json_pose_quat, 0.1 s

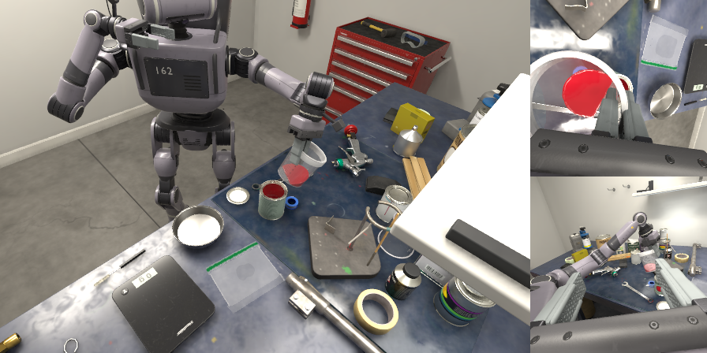R 270 2 1323, 24 97 -7, 97 -24 5, 94. L 561 412 1118, 34 -18 -92, 53 -77 35, 9. Camera 1216 273 1668, -72 6 -69, 1 100 7
{"right": {"position": [0.270, 0.002, 1.323], "rotation": [0.408, -0.566, -0.464, -0.547], "gripper": 0.094}, "left": {"position": [0.561, 0.412, 1.118], "rotation": [0.143, 0.930, 0.308, 0.138], "gripper": 0.009}}

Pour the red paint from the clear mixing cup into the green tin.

{"left": {"position": [0.571, 0.373, 1.139], "rotation": [0.184, 0.925, 0.304, 0.134], "gripper": 0.000}}
